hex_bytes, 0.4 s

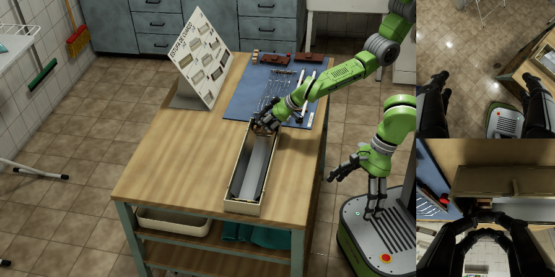R 85 1182 1434, -68 70 22, -26 5 -96, 0, tips 18 -7 145, 18 5 144, -18 6 145, -18 -6 145. L 280 973 855, -40 90 -18, -43 -2 90, 126, tips 18 74 147, 18 -74 147, -18 -74 147, -18 74 147. Base. Camera 1246, -7 65 75, 99 10 0

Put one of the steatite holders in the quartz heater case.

65B7146EC843832881FFF7FD7C681280084E8178008628248007AB81B80780A806800800800000800800800800800800800800800800800800800800800
